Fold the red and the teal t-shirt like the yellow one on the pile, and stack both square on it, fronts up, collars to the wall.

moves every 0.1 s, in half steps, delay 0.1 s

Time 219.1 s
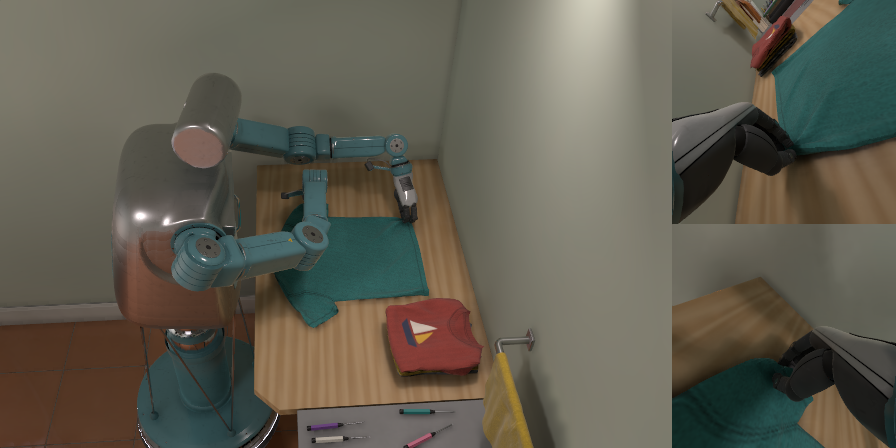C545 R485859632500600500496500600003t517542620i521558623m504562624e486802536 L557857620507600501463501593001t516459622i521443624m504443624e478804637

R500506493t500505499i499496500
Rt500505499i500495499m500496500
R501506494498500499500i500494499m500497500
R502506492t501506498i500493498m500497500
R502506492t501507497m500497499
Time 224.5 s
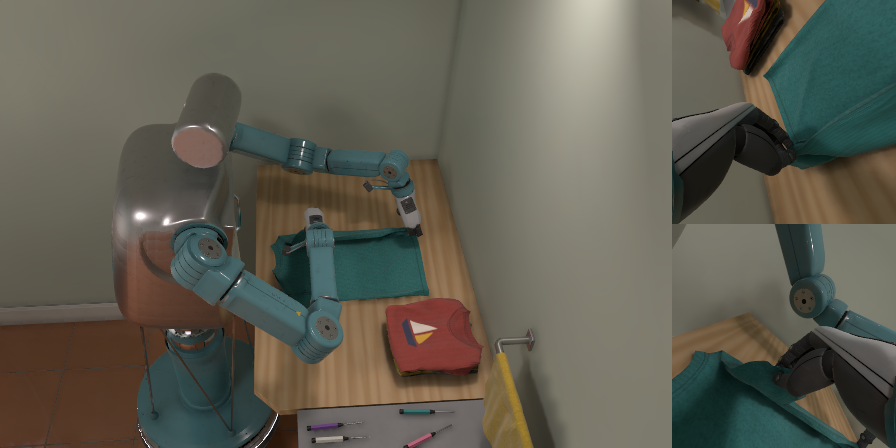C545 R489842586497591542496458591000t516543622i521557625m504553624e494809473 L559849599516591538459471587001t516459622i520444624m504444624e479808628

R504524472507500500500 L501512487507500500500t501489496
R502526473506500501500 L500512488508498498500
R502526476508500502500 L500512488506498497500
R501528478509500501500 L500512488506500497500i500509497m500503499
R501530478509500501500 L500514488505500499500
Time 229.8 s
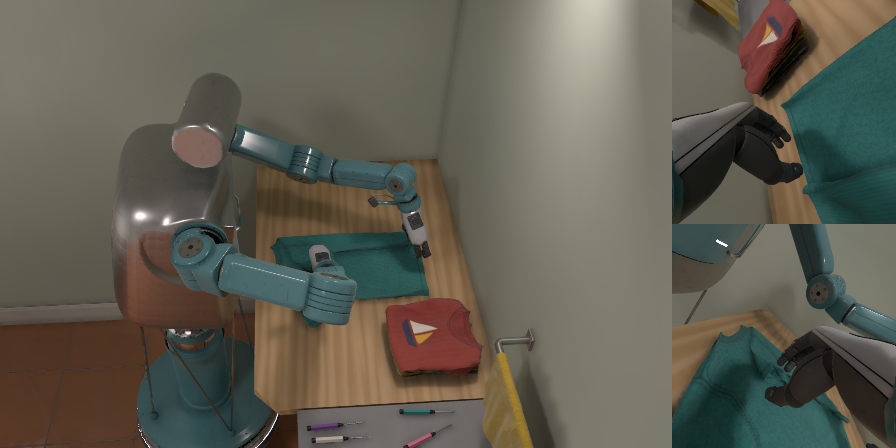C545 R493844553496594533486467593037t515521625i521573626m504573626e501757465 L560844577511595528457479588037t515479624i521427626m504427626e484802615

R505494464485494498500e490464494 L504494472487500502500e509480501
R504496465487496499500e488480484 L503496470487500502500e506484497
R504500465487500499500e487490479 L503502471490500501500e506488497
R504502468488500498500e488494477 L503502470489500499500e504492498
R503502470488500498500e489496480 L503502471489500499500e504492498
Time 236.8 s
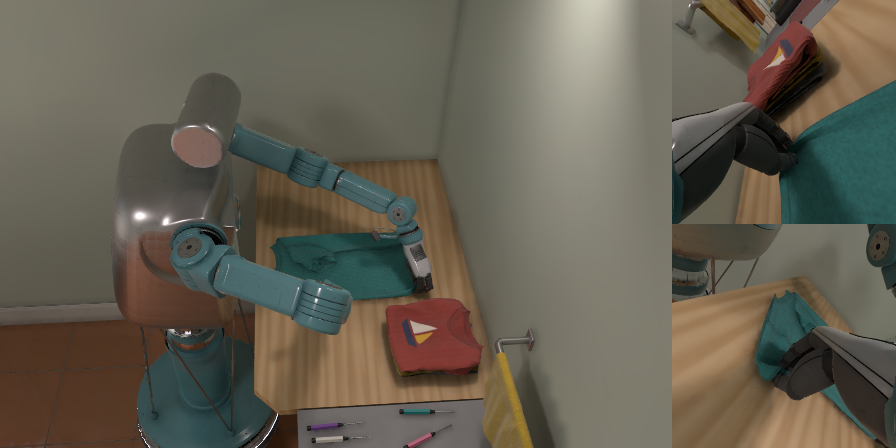C545 R494859529500600500483500599001t517542621i521556623m504559623e498759457 L562858554512599502457504590003t515464625i521445626m504446626e485798605

Rt500509497 Lt500494500i500506499m500506499
R500504500m500498500 Lt500498499i500507498m500506499
L501506503t500493498i499506498m501504498
Ri500493498 Lt501485495i499511496m501507496
Rt500510497m500499500 Lt502478492i498514494m501509495
Lt502477492i498515494
Ri499492498m500498500
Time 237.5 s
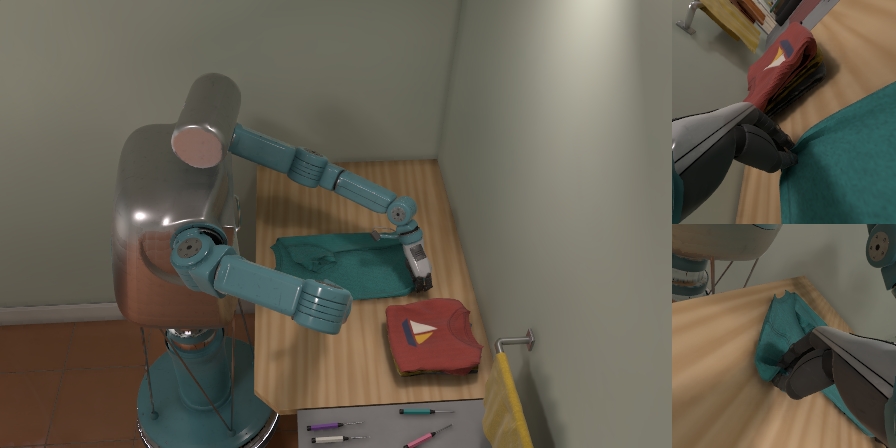C545 R494859529500600500483500599000t516542622i521556624m504556623e498759457 L562858554512599502457504590000t515463625i521448626m503449626e485798606

Rt500511496
Ri499491497
Rt501512496m500498500e499508495
hold
R500490507496500500500m500498499e503490506 L501500505497500498500
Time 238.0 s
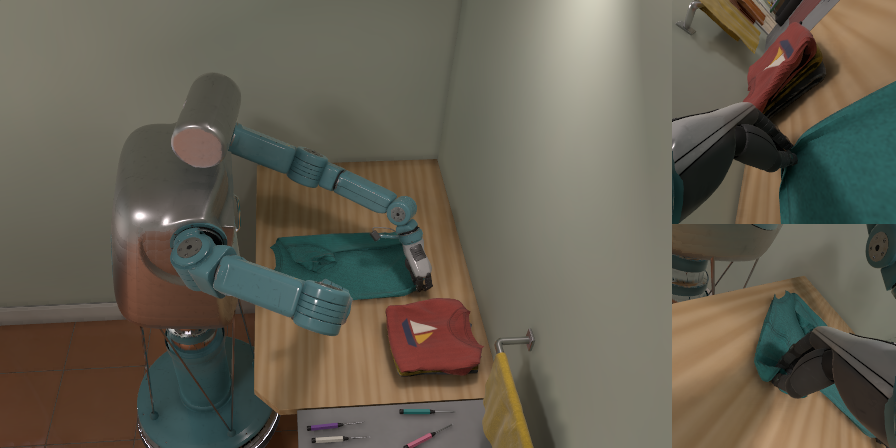C545 R494859529500600500483500599000t516542623i521556624m504555624e498760456 L562858554512599502457504590000t514463625i519447626m503450626e485798606

R500474516492500498500t501513495i500490496e505474515 L501492510494500499500
R499462525492500498500m500498499e503476515 L501484514491500499500e502502533
R497458529491500499500e501484510 L499478513491500499500e500496532
R497460530491500499500e503492511 L499480511491500499500e500498532
R497462530491500499500e505496512 L499484511491500499500e497504530
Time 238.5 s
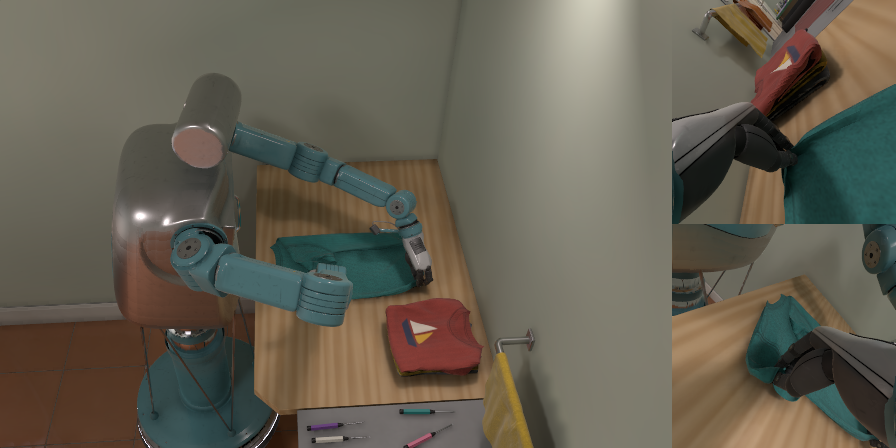C545 R493850535501600493483507598000t517542623i522556625m504554623e499755460 L562855556513599495457510590000t514463625i519447626m503450626e485799614

R499468530494500499500e506496510 L499486513491500499500
R495474529496498500500e505526503 L499488511
R493478528496498500500e499590478 L499490509496500500500
R497480526496500500500e491636467 L499490509494500499500
R501482522494502499500e485650482 L499492511494500499500
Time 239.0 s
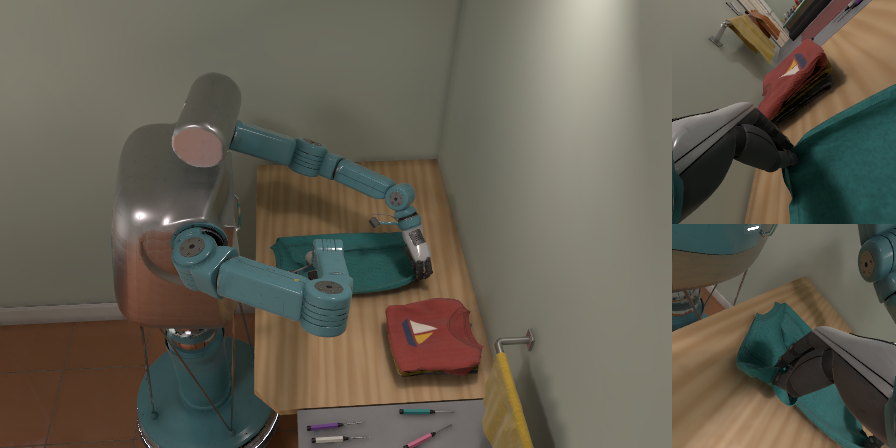C545 R492843543501599487482513598000t517542623i522556625m504554623e499770457 L562851559514598489457516589000t514463625i519447626m503449626e485800619

R502480524494500499500e483642509 L500490512493500500500
R501478531494500499500e481642537 L499490513493500500500
R500480537492500498500e481634565 L498492512493500500500
R499482538491502499500e484612581 L498492515491500499500
R498484540491502499500e485584586 L499492518491500499500
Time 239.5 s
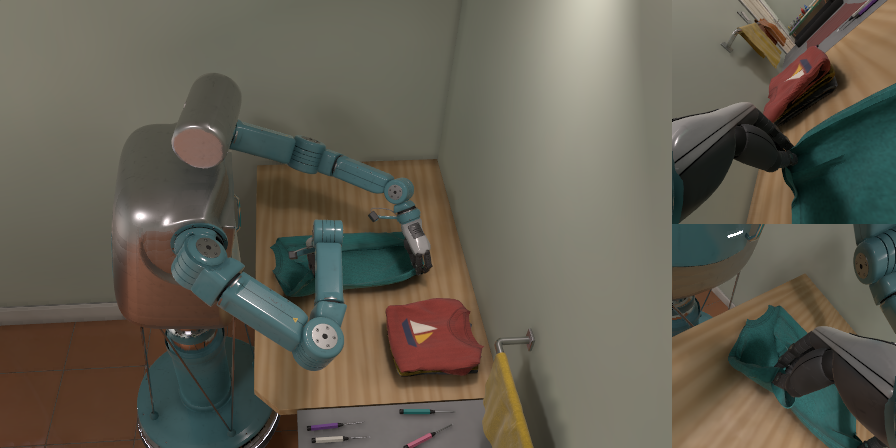C545 R492838550501598481483519597000t517542623i522556625m504554623e494805468 L561849562514598483457522588000t514463625i519447626m503449626e483801624

R497488542492500498500e488562585 L499494518491500499500
R496492539492500498500e490542577 L500496516492500498500
R497496526e495522548 L499500509496500500500
hold
hold
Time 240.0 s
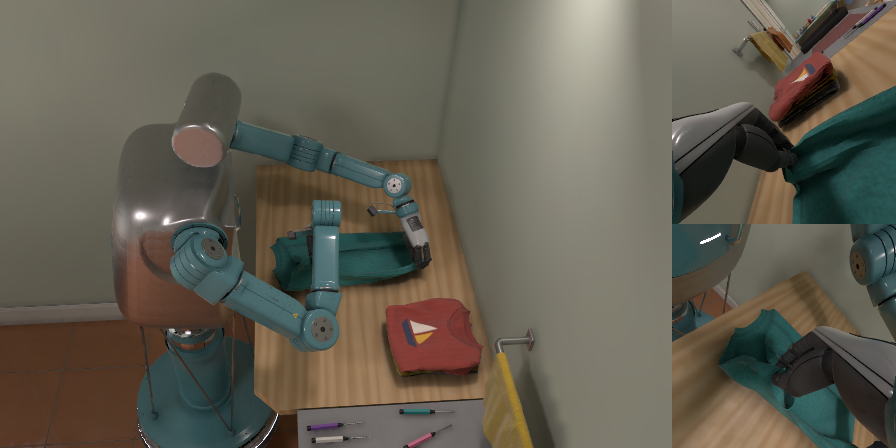C545 R491836558502597476483524596000t517542623i522556625m504554623e492814483 L561848565514596478457526586000t514463625i519447626m503449626e482802627

hold
hold
hold
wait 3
R499500518496500500500e499508530 L499498506496500500500
R498500536493500500500e497512558 L497496510494500499500
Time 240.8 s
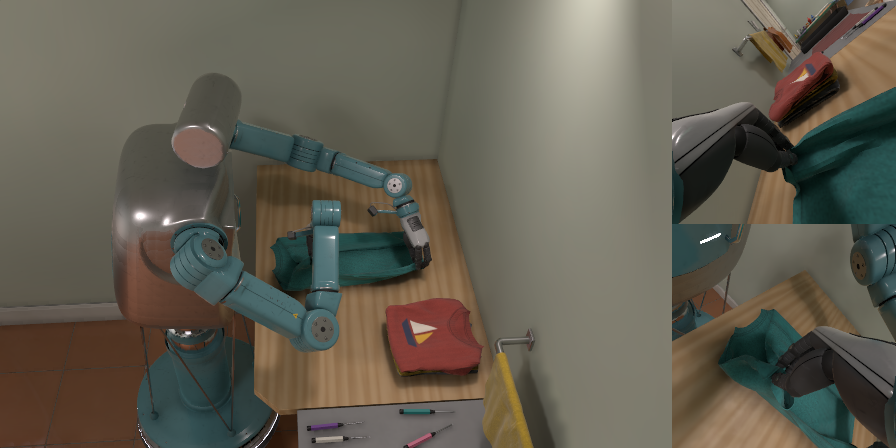C545 R491836558502597475483525595000t517542623i522556625m504554623e492815485 L561848565514596477457527586000t514463625i519447626m503449626e482803627

R496502546491500499500e496512567 L497498517491500499500
R497506542491500499500e497506558 L498500515491500499500
R496512539492500498500e496502551 L498506515491500499500
R498516540492500498500e496498546 L500506516491500499500
R498518540492500498500 L499508518491500499500
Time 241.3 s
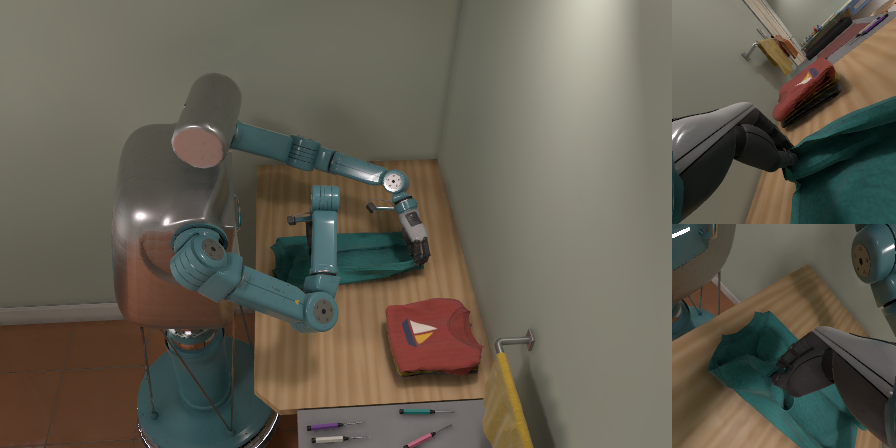C545 R491838569503594467484533593000t516542623i522556625m504554623e491816500 L561848569515594469457534584000t514463625i519447626m503449626e480805630

R497522537491500499500 L498510515491500499500
R496524535493500500500 L498512512494500499500
R496528535494500499500 L499512513494500499500
R496530535494500499500e500490532 L499514513491500499500
R497532533491500499500e504486530 L499514513491500499500
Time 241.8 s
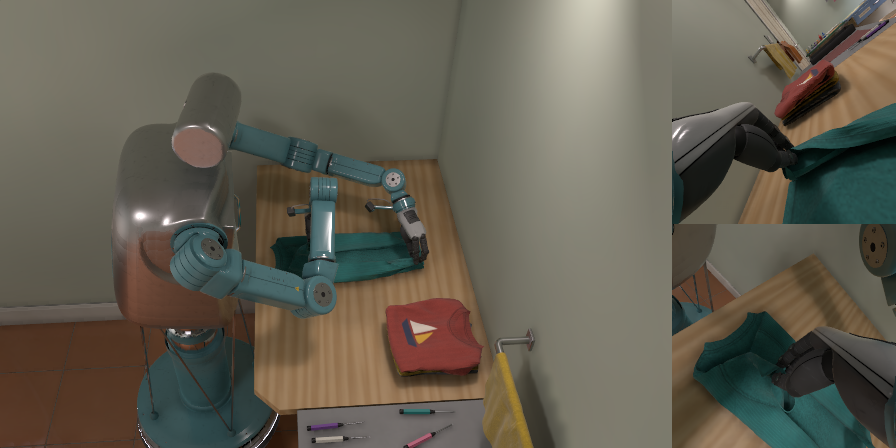C545 R490845579503592460484540590000t516542623i522556625m504554623e491815510 L560851572515591462457540581000t514463625i519447626m503449626e478808630

R498532531491500499500e502486529 L499514511491500499500
R497534529494500499500e500488528 L499516511491500499500
R498536527494500499500e498488527 L499518511491500499500
R499536522494500499500e499488525 L499514509494500499500
R498522515496500500500 L500508504496500500500
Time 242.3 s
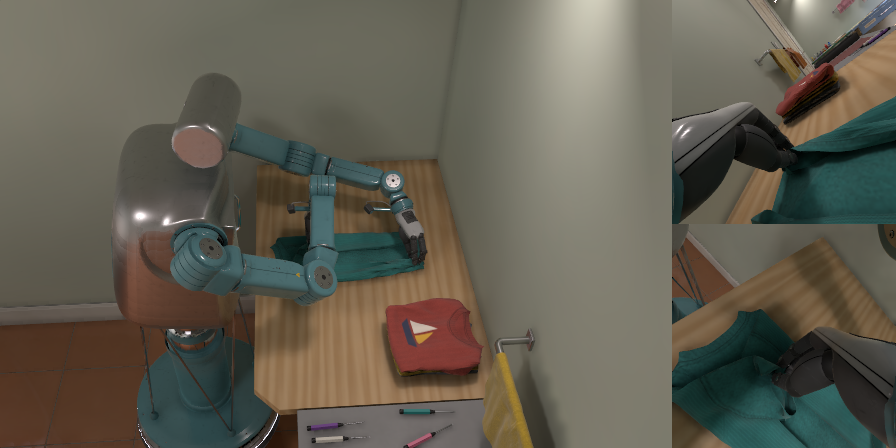C545 R489854586504588453484547587000t516542623i522556625m504554623e491811517 L560855575516588456458547578000t515463625i519447626m503449626e477810629

L499504502
hold
hold
hold
hold
L501494498504500500500
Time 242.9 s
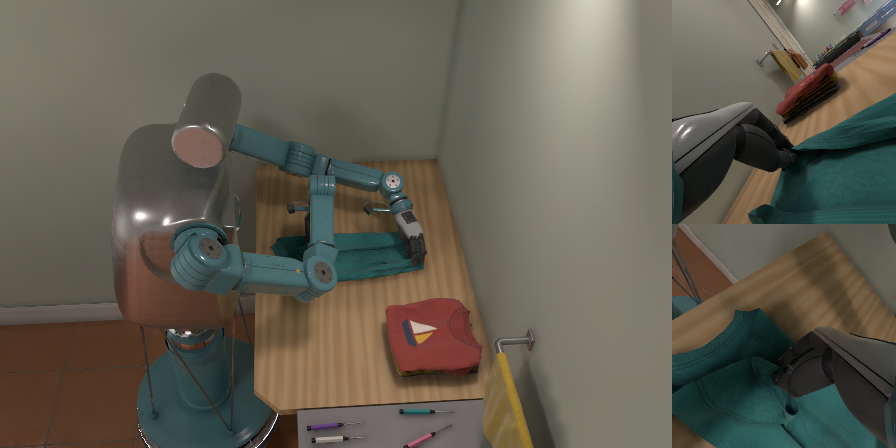C545 R489855586503588453484547587000t516542623i522556625m504554623e491811518 L560855575516588455458547577000t515463625i519447626m503449626e477810629

L502486497509500501500
L502482492512500500500
L501480489513500501500
L502480485515500502500
L502480480515500502500
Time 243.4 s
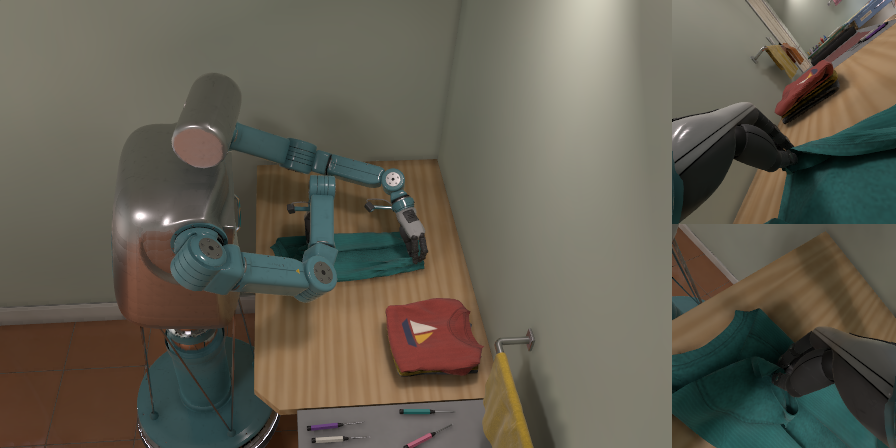C545 R489855586503588453484547587000t516542623i522556625m504554623e491811518 L560851573515592465458538582000t515463625i519447626m503449626e478808631

L504482477515500502500
L503484474515500502500
L503486471516500500500
L502488469516500500500
L503490467515500502500
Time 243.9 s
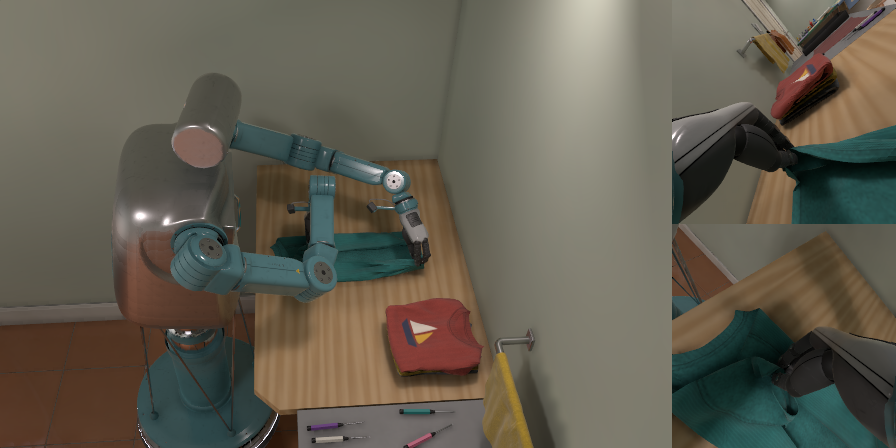C545 R489855586503588453484547587000t516542623i522556625m504554623e491811518 L561847567514597478457526587000t515463625i519447626m503450626e482803628

L504492465515500502500
L503494467513500501500
L503494471509500501500
L501498482504500500500
hold
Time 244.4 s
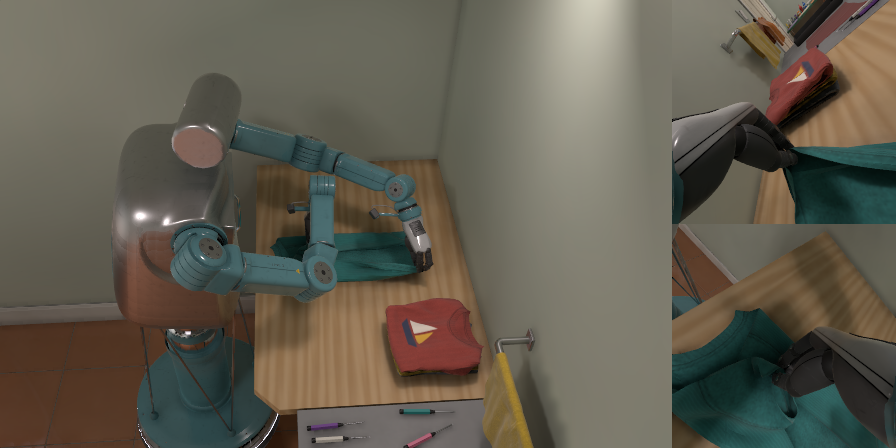C545 R489855586503588453484547587000t516542623i522556625m504554623e491811518 L562846560513598488457517589000t515463625i519447626m503450626e485798621

hold
hold
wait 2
L500510493
L500518484
L499522481502500501500
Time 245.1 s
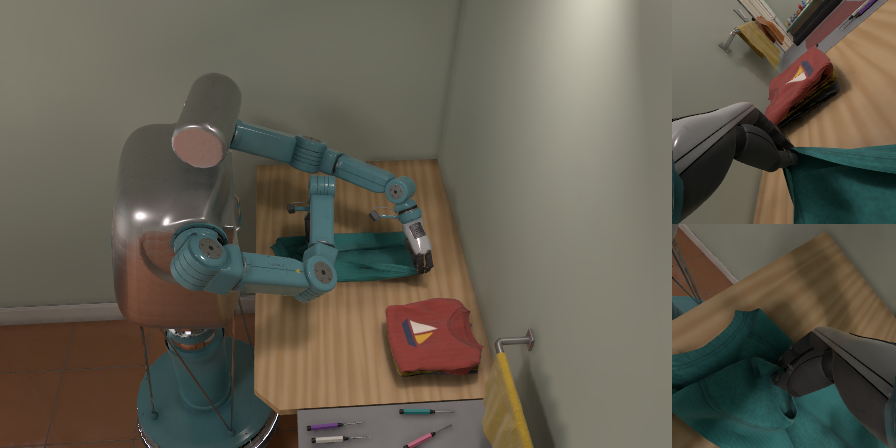C545 R489855586503588453484547587000t516542623i522556625m504554623e491811518 L562848558513598487457517589000t515463625i519447626m503450626e485799620

L502520485
L501516489
L501510491
L499502497496498500500
L499496506494498499500
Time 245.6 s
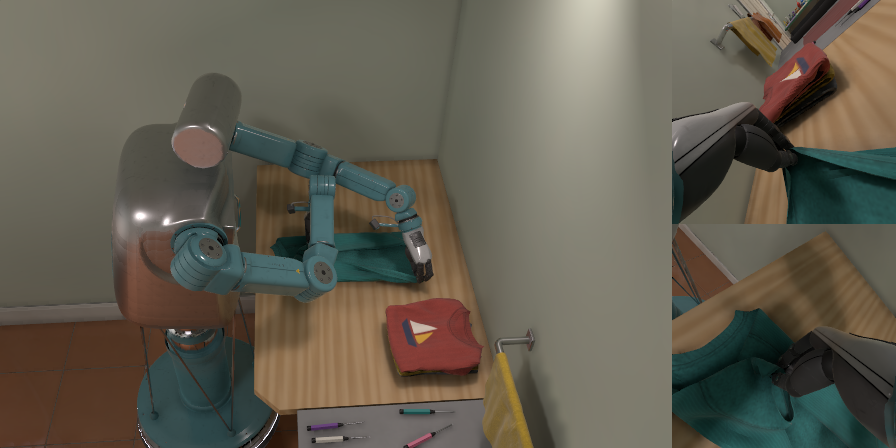C545 R489855586503588453484547587000t516542623i522556625m504554623e491811518 L562851555513598487456517588000t515463625i519447626m503450626e485800616

L499488518492500498500
L498484524491500499500
L499486525491500499500e496500532
L499488525489500499500
L498490527488500500500
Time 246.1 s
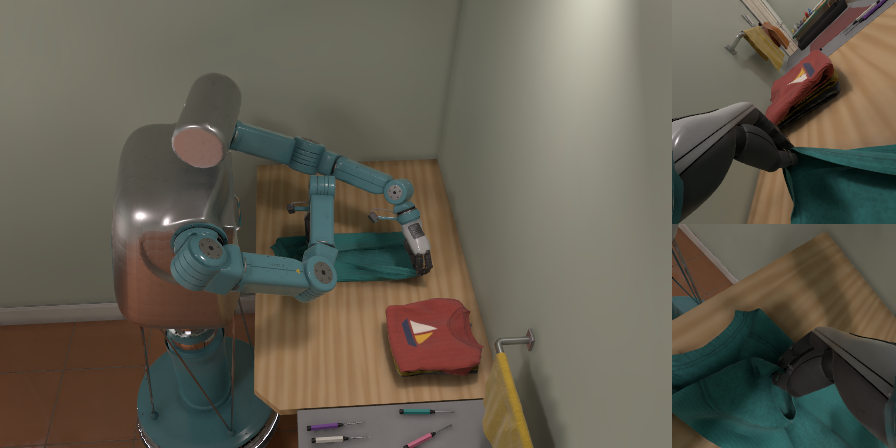C545 R489855586503588453484547587000t516542623i522556625m504554623e491811518 L562848561514597480456525587000t515463625i519447626m503450626e483801624

L497494529488500500500
L497498529489500499500
L497500529489500499500
L497504529491500499500
L497508529490500501500
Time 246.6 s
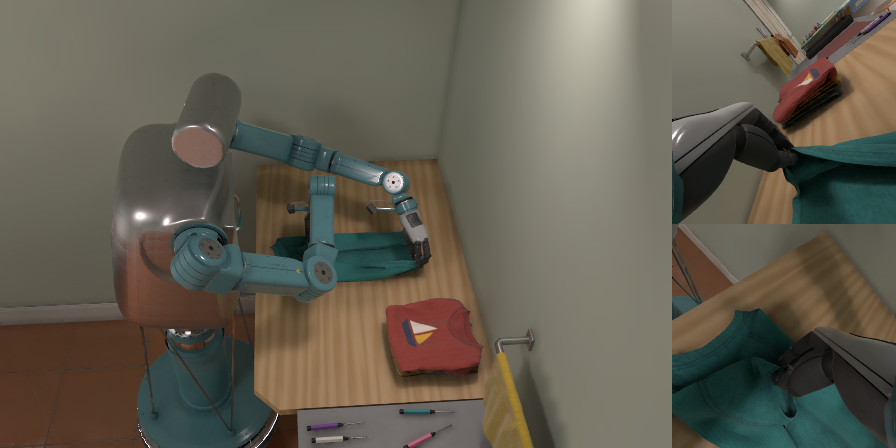C545 R489855586503588453484547587000t516542623i522556625m504554623e491811518 L561847568515594470457533584000t515463625i519447626m503450626e480805630

L497508529488500500500
L497510529489500499500
L498512527491500499500
L499512522491500499500
L499514518493500500500
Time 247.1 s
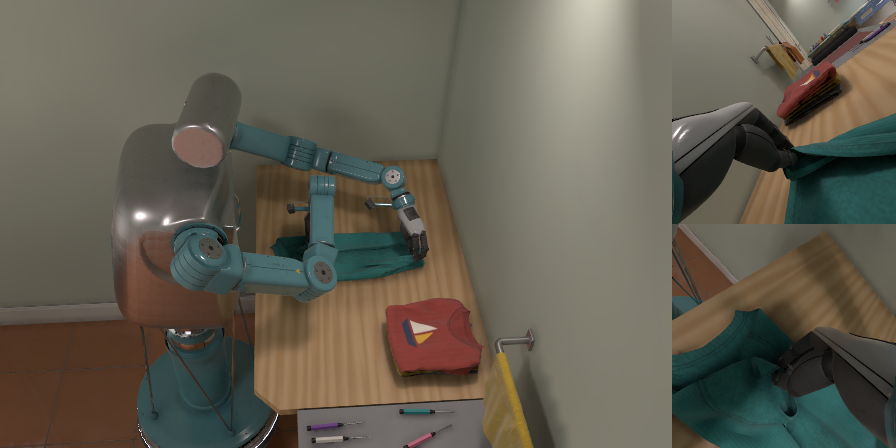C545 R489855586503588453484547587000t516542623i522556625m504554623e491811518 L560849574515591462457541580000t515463625i519447626m503450626e478808632

L499516518494500499500
L498516515494500499500
L498518515494500499500
L499516513494500499500
L499516511496500500500
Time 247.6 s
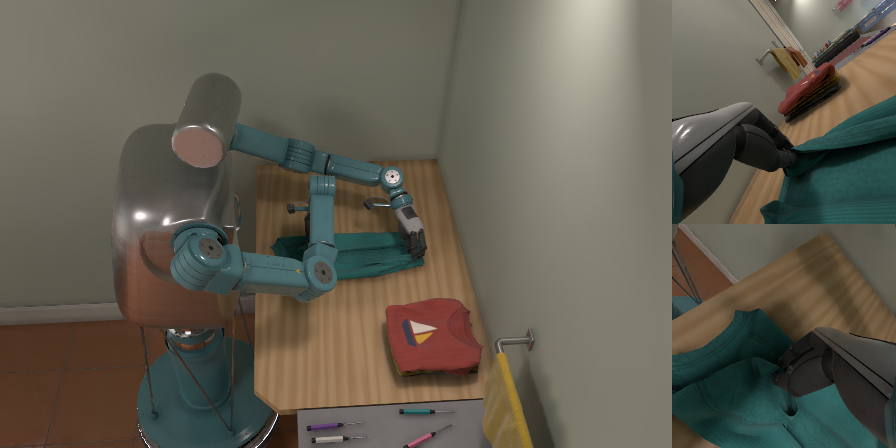C545 R489855586503588453484547587000t516542623i522556625m504554623e491811518 L560853578516589457457546578000t515463625i519447626m503450626e476810632

L499510506497500501500
hold
hold
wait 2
L502492497503500499500
L505484491505500496500
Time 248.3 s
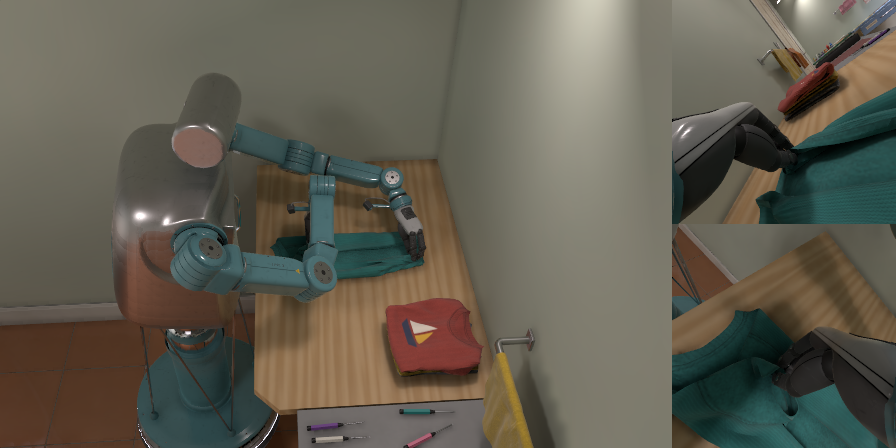C545 R489855586503588453484547587000t516542623i522556625m504554623e491811518 L560855579516588456457547577000t515463625i519447626m503450626e476810631

L505480487506498494500
L504480484506498494500
L504480484507496495500
L505480480507496495500
L507482476508498493500
